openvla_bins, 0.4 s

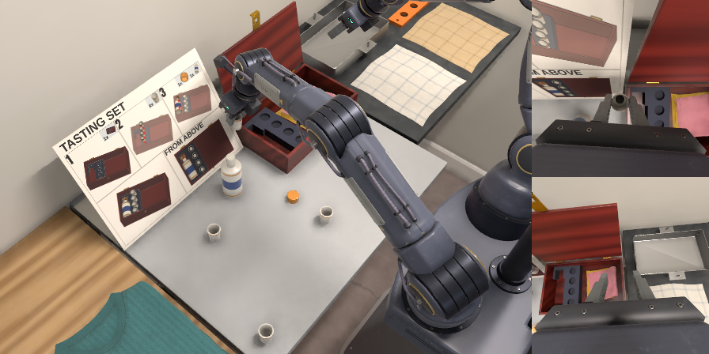R 189 -384 1429, -45 20 87, 65 -60 47, 45. L -75 -154 1401, -23 39 89, 71 -56 43, 31. Base. Camera 1149, 1 -61 -80

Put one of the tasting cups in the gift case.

128 128 128 128 128 128 104 172 82 157 128 134 136 60 128 128 128
